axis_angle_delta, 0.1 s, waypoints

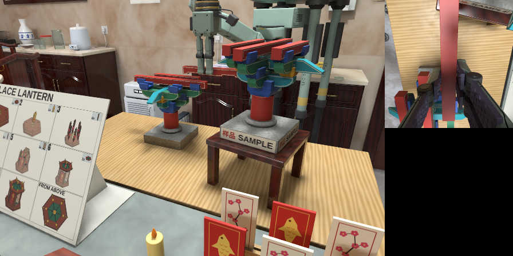R 784 152 285, -1 0 -100, 93 36 -1, 19. Base. Camera 1338 696 421, -62 -68 -39, -74 68 -2

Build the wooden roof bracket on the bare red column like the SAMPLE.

position: 5.3 -9.0 0.0; rotation: -0.12 -0.38 -0.92 1.7; gripper: 1.0
base: 0.0 0.0 0.0
